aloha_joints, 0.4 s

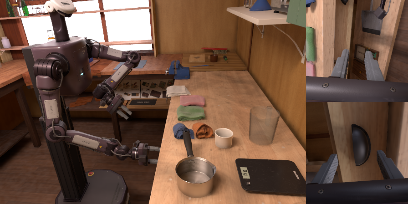R joints -7 10 -23 72 26 20 -72, 560 -203 762, 100 -2 -6, 6 0 100, 69. L joints 73 16 -131 127 46 -93 -6, 358 -27 911, 75 -15 -65, -66 0 -75, 27. Torso joints 753. Base. Camera 684 -1155 1514, -14 90 -42, 99 12 -7
[1.278, 0.282, -2.294, 2.208, 0.804, -1.624, -0.097, 0.25, -0.115, 0.177, -0.399, 1.249, 0.461, 0.345, -1.251, 0.62, 0.753, 0.000, 0.000, 0.000]

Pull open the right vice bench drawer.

[1.279, 0.281, -2.296, 2.209, 0.804, -1.625, -0.095, 0.25, -0.002, 0.133, -0.380, 1.097, 0.463, 0.434, -1.230, 0.53, 0.753, 0.000, 0.000, 0.000]
